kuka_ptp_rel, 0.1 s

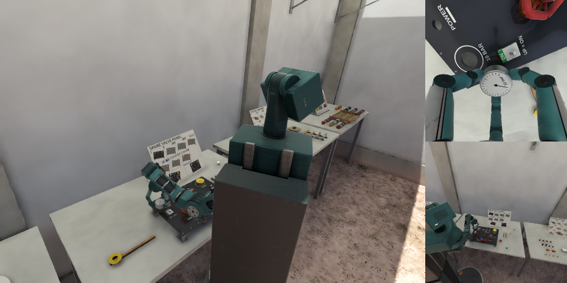R joints -84 43 73 -39 -100 -120, 206 517 119, 0 -1 -100, -98 -18 0, 48, tips 0 -32 152, 28 16 152, -27 16 152. Torso joints 677. Base. Camera -569 -42 899, 85 32 -42, 36 -93 4

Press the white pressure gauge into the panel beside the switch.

PTP_REL {A1 1.60, A2 1.94, A3 -4.61, A4 0.31, A5 2.08, A6 1.41}
GRIP(33.1)
